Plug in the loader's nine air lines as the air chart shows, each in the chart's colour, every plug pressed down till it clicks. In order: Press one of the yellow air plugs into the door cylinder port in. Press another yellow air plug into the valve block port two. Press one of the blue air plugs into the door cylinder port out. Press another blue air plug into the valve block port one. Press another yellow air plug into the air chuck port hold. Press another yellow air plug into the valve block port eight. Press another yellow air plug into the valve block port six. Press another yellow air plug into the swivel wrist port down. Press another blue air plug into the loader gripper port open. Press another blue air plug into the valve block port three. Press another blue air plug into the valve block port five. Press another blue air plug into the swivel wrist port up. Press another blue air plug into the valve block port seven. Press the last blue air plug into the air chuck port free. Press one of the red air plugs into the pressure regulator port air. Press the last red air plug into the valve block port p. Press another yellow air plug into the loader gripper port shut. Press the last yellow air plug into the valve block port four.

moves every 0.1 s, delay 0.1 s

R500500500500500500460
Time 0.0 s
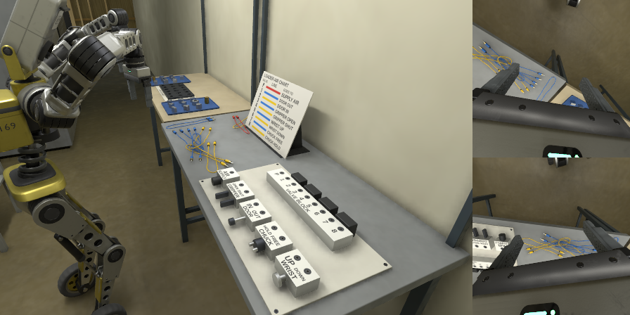C529 R413585501500600500431500572110e413533429 L384572561500600500431500572110e323542590

R500500500500500500460 L493503504500501500500e492497504
R500500500500500500460 L483508509500503500500e478494511
R499500500500500500460 L471514515500505500500e465494516
R499500500500500500460 L462518520500507500500e459502522
R500500500500500500460 L458520522500509500500e457512525
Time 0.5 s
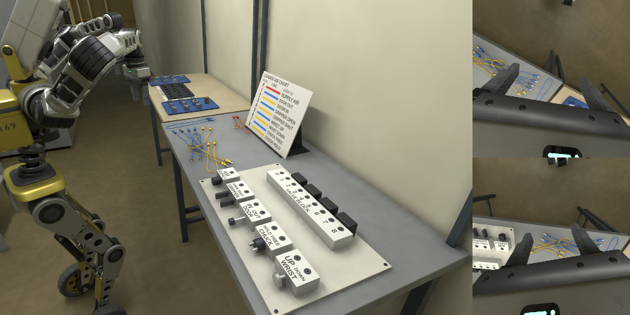C529 R413585501500600500431500572070e413533429 L375577565500600500435500576110e314540594

R501500500500500500460 L457521522500509500500e457517523
R500500500500500500481 L457521522500509501500e457519520
L458521522500509501500e456520516
L458521522500508501500
L457521522500508501500
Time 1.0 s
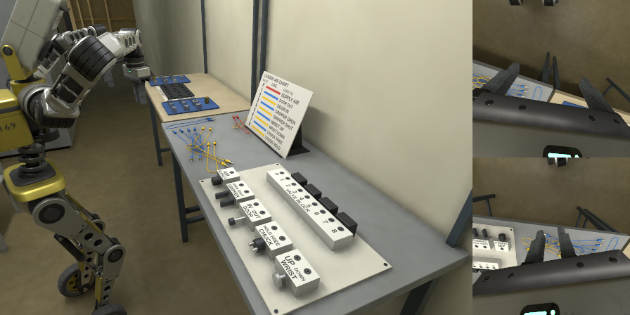C529 R413585501500600500431500572024e413533429 L349590579500600500450500587110e284551607

L457520522500509500500
L457521522500509500500
L458521522500509501500
L458520522500508501500
L458520522500508501500
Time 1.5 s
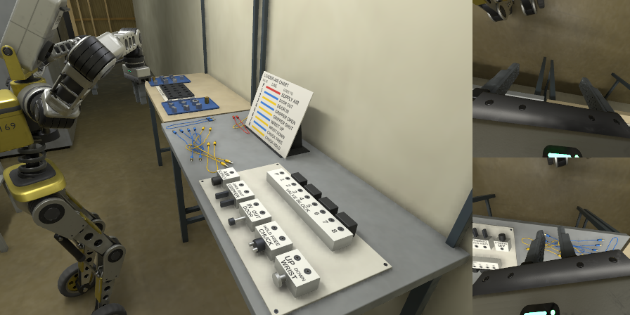C529 R413585501500600500431500572024e413533429 L325601591500600500465500594110e257566606

L457521522500509500500
L458521522500509500500
L458521522501509501500
L457520522501509501500
L457520522500509500500
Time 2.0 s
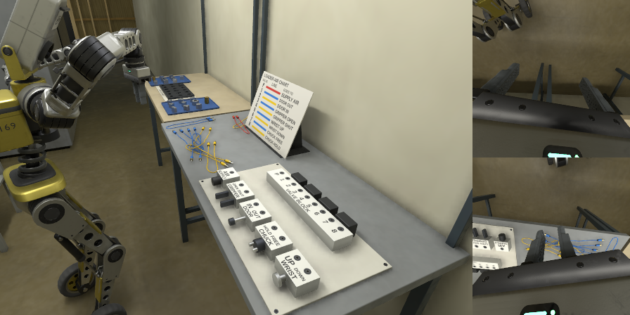C529 R413585501500600500431500572024e413533429 L304612602500600500480500598110e237576596

L461519521500508500500
L467517518500507501500
L474513514501505501500e487509482
L480509510501503500500
L488505506
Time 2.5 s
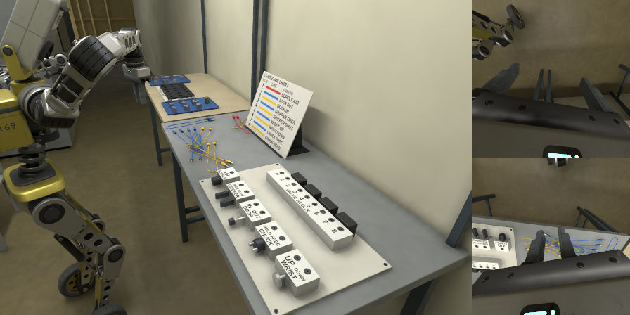C529 R413585501500600500431500572024e413533429 L286621612500600500492500600110e224582581

hold
hold
L501500500
hold
R500499500 L500499500
R500494500e500494501 L500494500e500494501
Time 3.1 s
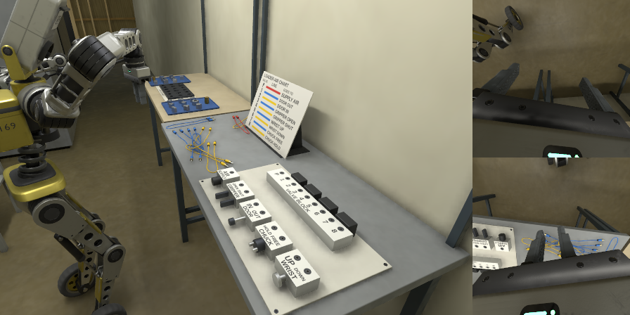C529 R413585501500600500431500572024e413533429 L284622613500600500493500600110e222583579

R500486500e500485501 L500486500e500485500
R500480500e500479501 L500480500e500479501
R500478500e500478500 L500478500e500479501
R500481500e501479500 L500480500e500479500
R500487500e501486500 L500487500e500485500
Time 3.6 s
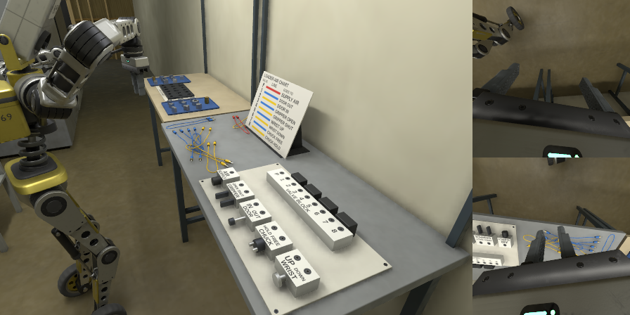C529 R413575501500600500431500572024e413525429 L284612613500600500493500600110e222576579

hold
hold
hold
hold
R500500500501501501500
R500501500503502503500e499502495
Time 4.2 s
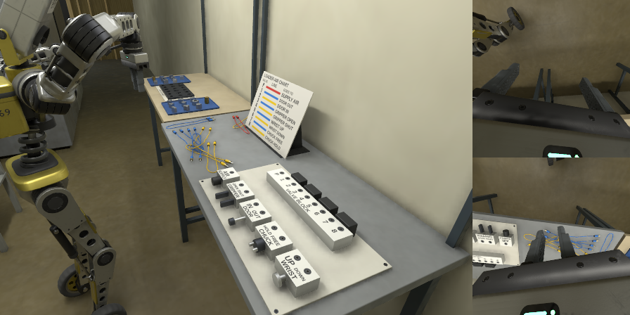C529 R413573501500600500431500572024e413522429 L284610613500600500493500600110e222572579

R499501500505504505500
R498501501507505506500e498506489
R498502502508506508500e497507486
R498501503510507510500e497510484
R498500504513508511500e498514481
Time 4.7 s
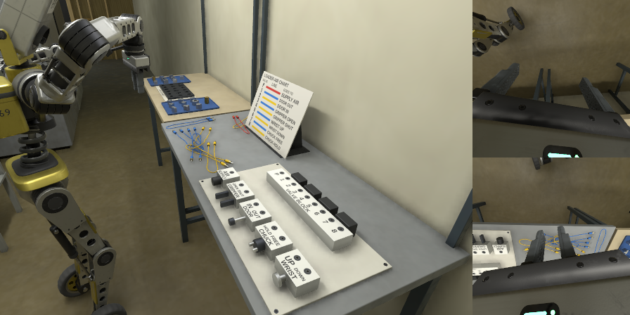C529 R413574502490599511437485577024e412524424 L284610613500600500493500600110e222572579

R497499506515509513500e498517480
R497498509516510515500e498519480
R497496511517511516500e499522480
R497493513519511518500e500526480
R497491515520512520500e501530482
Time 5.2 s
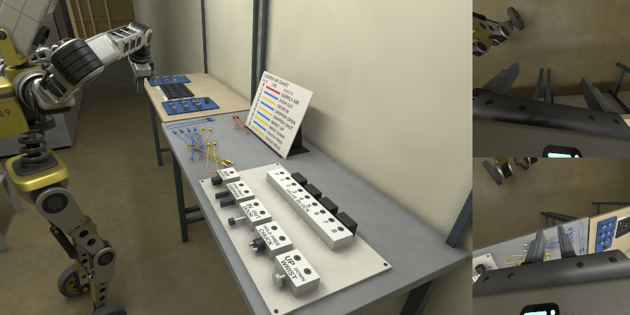C529 R411573506471586542460450577024e411534413 L284610613500600500493500600110e222572579

R499488517521512521500e501533484
R500485519522512523500e502534488
R501483521522511525500e505538492
R502481522521510526500e508540497
R504481523519510527500e509539501
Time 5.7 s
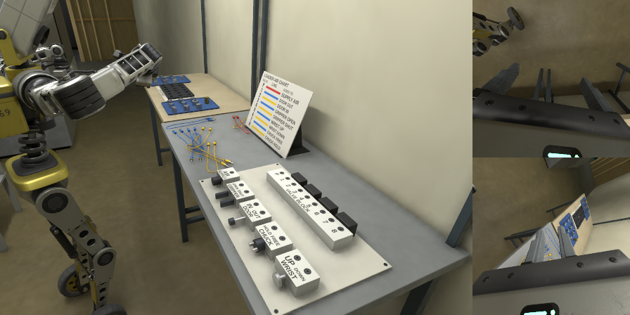C529 R411566516456545577505415552024e413552406 L284610613500600500493500600110e222572579

R504481524517509529500e510538507
R503483526515507530500e513538512
R501486529513505530500e514536518
R498489531510503529500e515531523
R494495533505502528500e515526528
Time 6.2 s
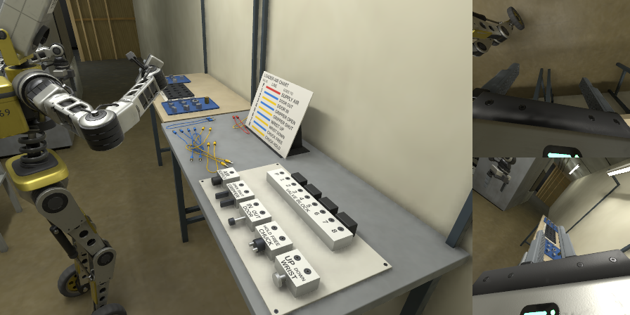C529 R412556530458493590558421521024e419573411 L284610613500600500493500600110e222572579

R489499536501500527500e516522532
R483503538498498526500e516518535
R476509538494497523500e514514537
R469514537491496519500e513508539
R464518536488495516500e513501539
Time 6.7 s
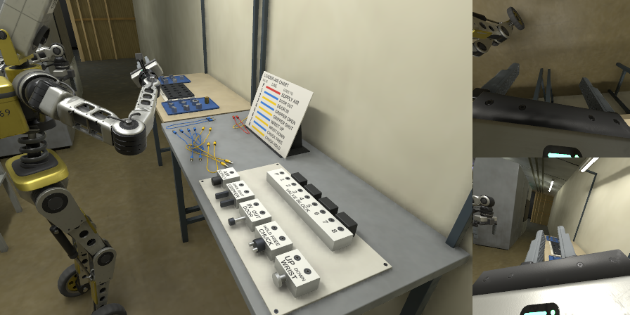C529 R404556550466474590588459522024e428585429 L284610613500600500493500600110e222572579

R460523533485494513500
R457527528483494510500
R457530522482495506500
R458533517482495503500e505488535
R460536512482495501500
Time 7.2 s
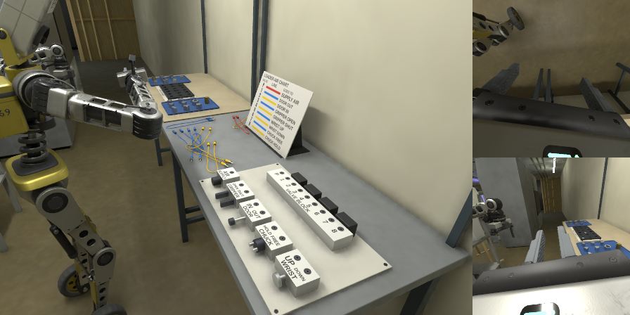C529 R380571568460494591591490540024e434582455 L284610613500600500493500600110e222572579

R464537507482496498500
R469535503483497496500
R475534499484497495500
R480532497486498495500
R485528496488499495500
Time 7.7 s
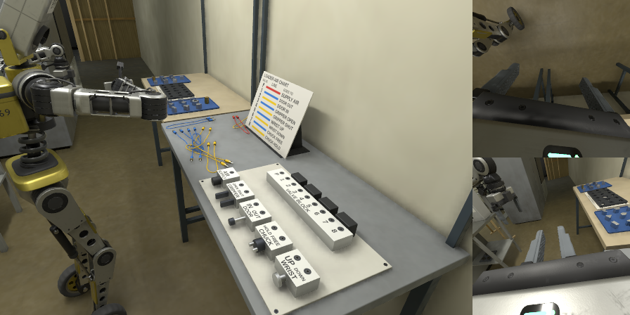C529 R363591570455525586588499547024e434574469 L284610613500600500493500600110e222572579

R489523495490499495500
R492519495492499495500
R494514496494499496500
R497509498496500498500
R499504499498500499500
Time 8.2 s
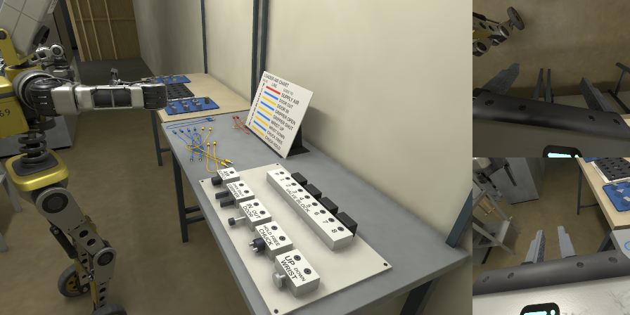C529 R358601568456541580588500548024e433570474 L284610613500600500493500600110e222572579

hold
hold
R500500500 B500500499
B504500492
B512500480
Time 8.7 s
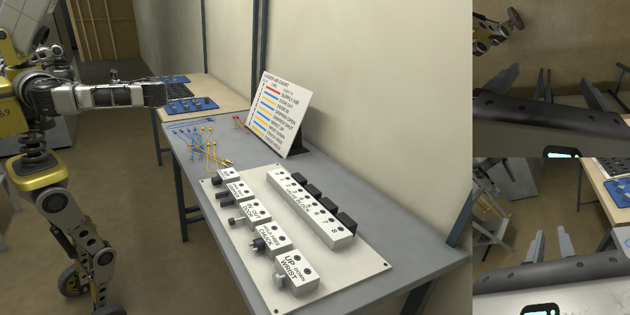C529 R358602568457542579588500548024e433569475 L284610613500600500493500600110e222572579

B521499465
L503501501 B528499452
B534498442
R501500499 L501500500 B538498434
L501500500500501500500 B540497430
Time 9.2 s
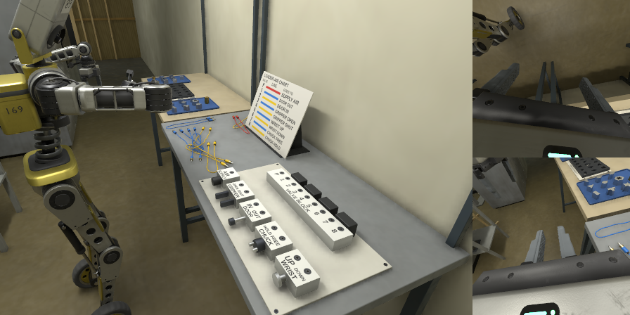C529 R381602568471542586595500533024e439569465 L317610625500600500510500599110e246572599

B540497429
B539498431
L500499500 B536498436
B532498444
B526499455
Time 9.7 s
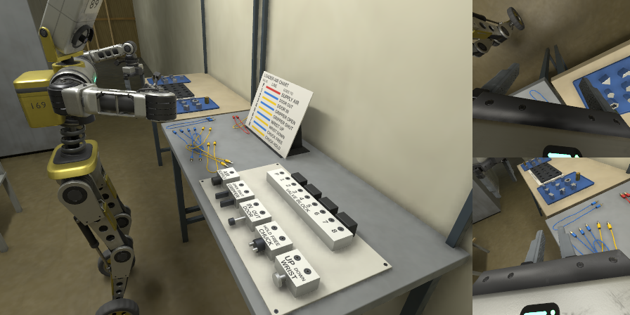C529 R419602559495542590600500505024e447569442 L373610632500600500538500592110e303572629

B518499468
L498500500 B510500482
R498499501 L497500500500499500500 B506500493
B513500496
B527500491
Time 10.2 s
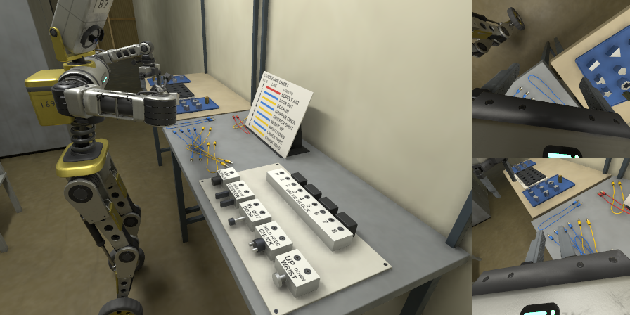C529 R428602556501542591600500499024e448569438 L387610632500600500543500590110e316572633

B541500484
B552499480
R501501500 B557499479
B556499479
B549499481
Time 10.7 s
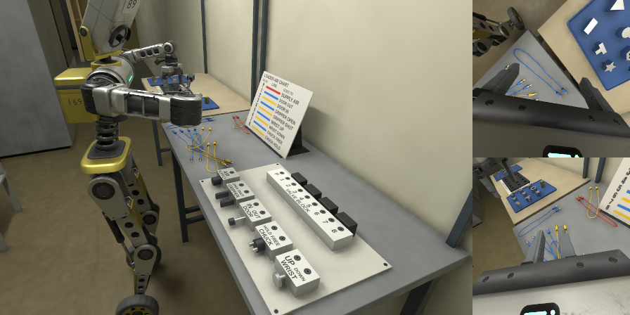C529 R456602556507542590600500492024e466569437 L420610635500600500549500587110e345572640

B539499485
B526500490
B511500496
hold
hold
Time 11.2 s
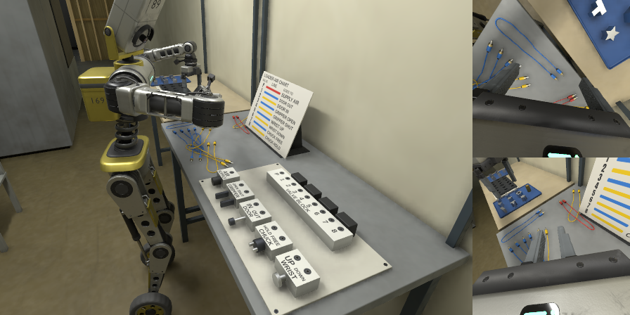C529 R473602556511542590599500488024e480569436 L440611635500600500553500585110e370572644

hold
hold
hold
hold
R498507510499500500500
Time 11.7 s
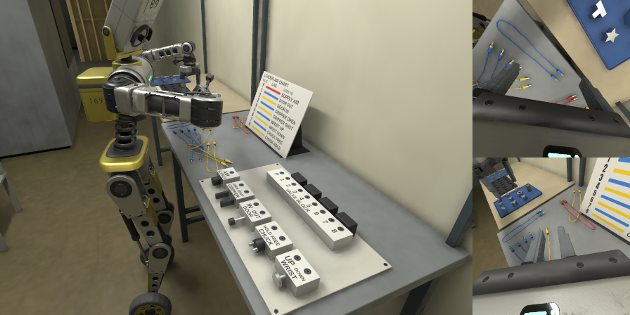C529 R472602555511542590599500488024e480569436 L439610635500600500553500585110e369572644

R496516522498499500500
R495523532497499500500
R494527537495498500500
R493528539495498500500
R493529539495498501500
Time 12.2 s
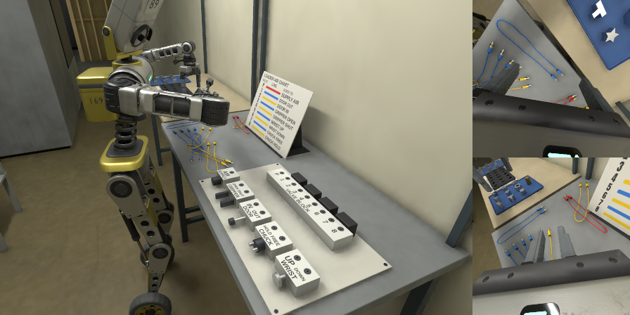C529 R470613571508548588600499491024e484574451 L439610635500600500553500585110e370572644

R493530538495498501500
R493530538495498500500e496514543
R493532537495499500500e493514542
R494532535496499500500e490511542
R496532526496498500500e490510533
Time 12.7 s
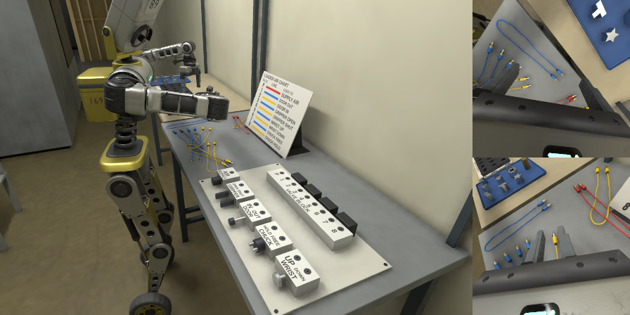C529 R466630592505555583600500494024e483581476 L439610635500600500553500585110e370572644

R497531516497498500500e491511522
R499526507498500500500e493513512
R500519502499500500500e495513505
R500510500e498507501
hold
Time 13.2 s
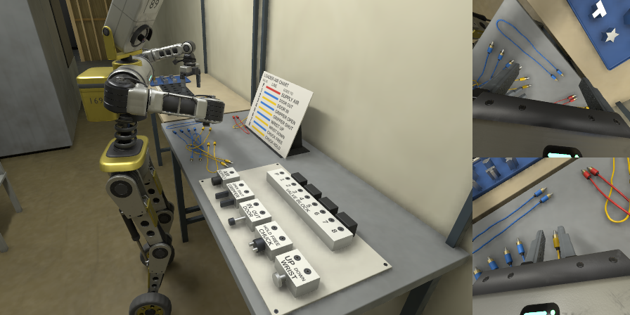C529 R465643598503559581600500496024e479587487 L439610635500600500553500585110e370572644

hold
hold
R503512500500502500500
R504523499500504500500
R502524499
R501517500
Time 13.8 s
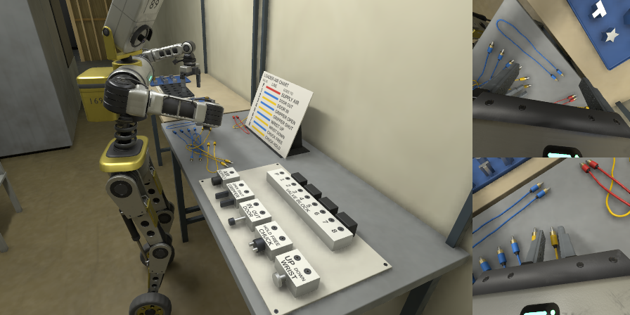C529 R466649598506559581600500493024e477592487 L439610635500600500553500585110e370572644

R500509500
hold
hold
R500504500
R500502500499500500476
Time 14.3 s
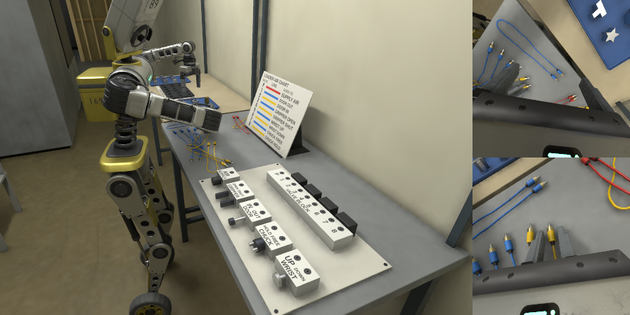C529 R466652598506558581600500493024e476595487 L439610635500600500553500585110e370572644

hold
hold
hold
R501500500
R501493500
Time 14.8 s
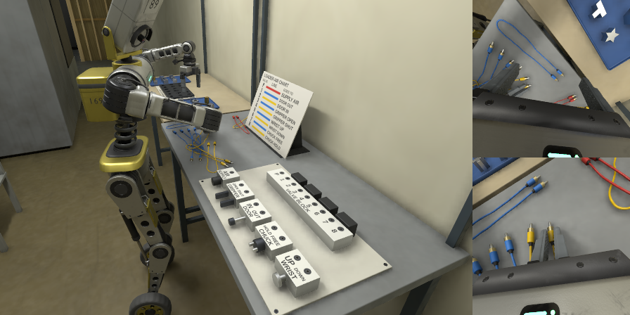C529 R466652598506558581600500493011e476595487 L439610635500600500553500585110e370572644

R500483500
R499470497
R499463493
R500475494
R500491499
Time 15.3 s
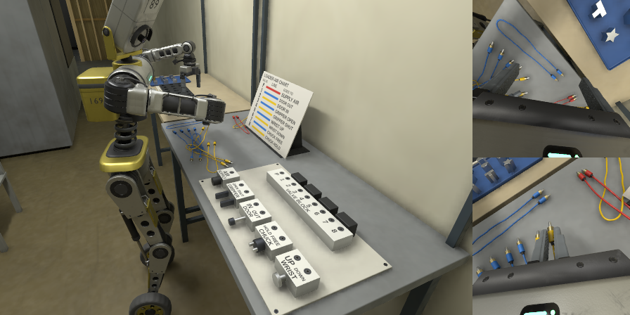C529 R466639596506559581600500493011e479586485 L439610635500600500553500585110e370572644

Re499504499
hold
R500501499
hold
R500500500
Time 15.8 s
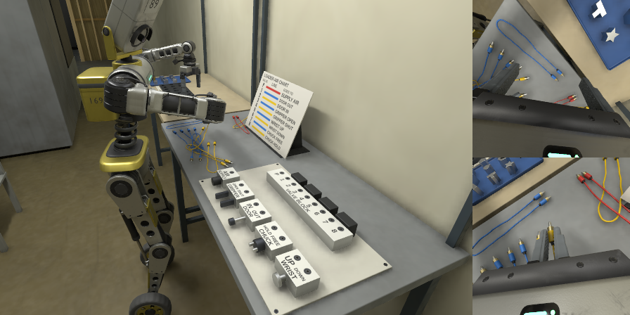C529 R466638596506559581600500493011e480586484 L439610635500600500553500585110e370572644

R500498499500500501500
R498489492501502503500
R496479483501503506500
R495468475502504510500
R494461470502505514500
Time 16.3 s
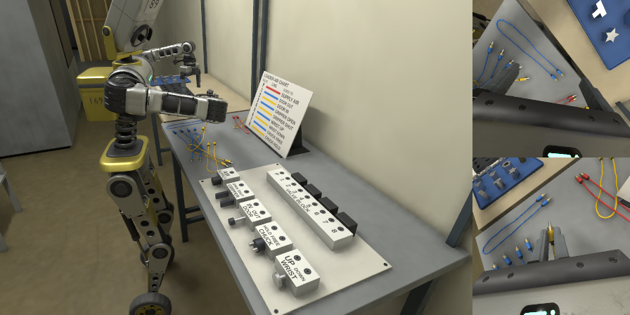C529 R465632591505558581599507490011e481584480 L439610635500600500553500585110e370572644

R493458469502506515500
R493456471502505516500
R494454474501505516500
R494453476501505515500e501476473
R494452477501505515500e499476473 Le500501500
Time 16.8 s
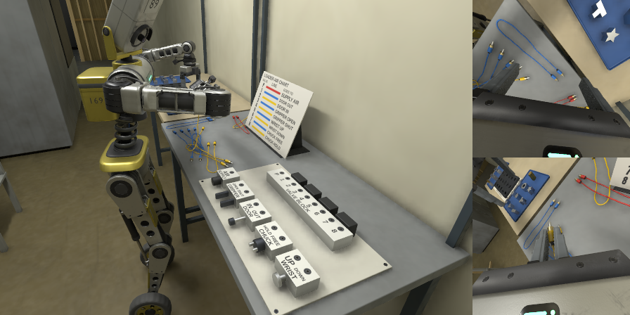C529 R461607575497555583592535480011e485572462 L439610635500600500553500585110e369572644

R495451478501505516500
R495450479501505516500
R495450480501505516500
R496450481500505516500
R496450482500505516500
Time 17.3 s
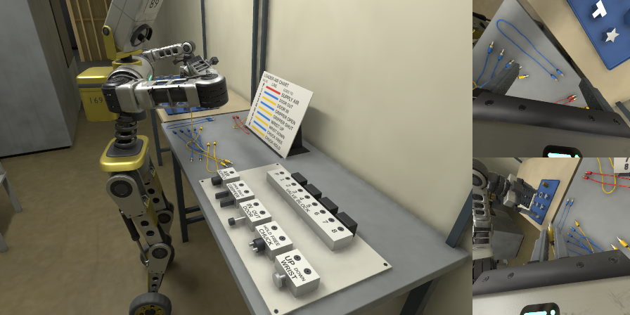C529 R459581563490552585575560472011e483558448 L439610635500600500553500585110e370572644

R496449483500505515500
R496449484500504515500
R497448485500504516500
R497448487499504516500e494485493
R497448489499504516500e493480497
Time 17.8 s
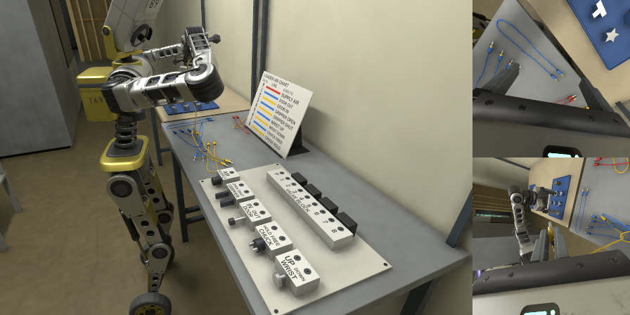C529 R457552554483548586551579466011e479550440 L439610635500600500553500585110e370572644

R498447491499504516500
R498447492499504516500
R498448493499504515500e494480506
R499453495499504513500e494480506
R499461496499503512500e495483507
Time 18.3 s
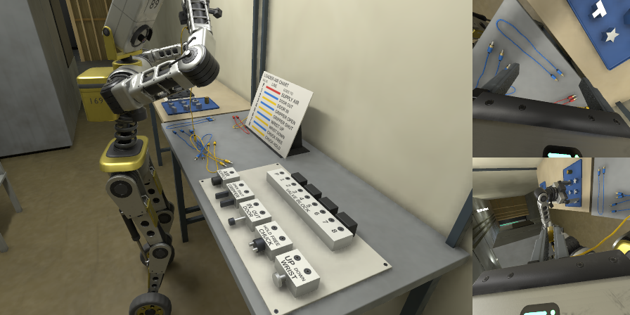C529 R456524549476544587524589461011e476540440 L439610635500600500553500585110e370572644

R499471497499502509500
R500480498499501505500
R500489499
hold
hold
